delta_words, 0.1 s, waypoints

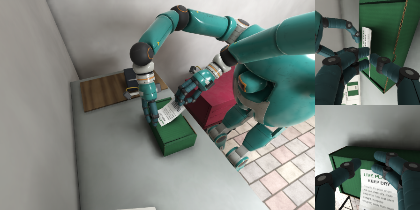R -17 438 368, 14 92 -36, -34 38 86, 18, tips 0 -19 146, 12 19 147, -12 14 145. L 85 399 428, -71 63 -31, 58 77 25, 0, tips 0 11 143, 12 -3 145, -12 -2 145. Base. Camera 530, 0 70 72, 100 0 0

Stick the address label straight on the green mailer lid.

R down 2 tipaway 0 open 1t500499499i500501500m500504502 L left 1 up 6 near 3 tipnear 1 tipleft 2t500495498i500504498m500506497 B500500500
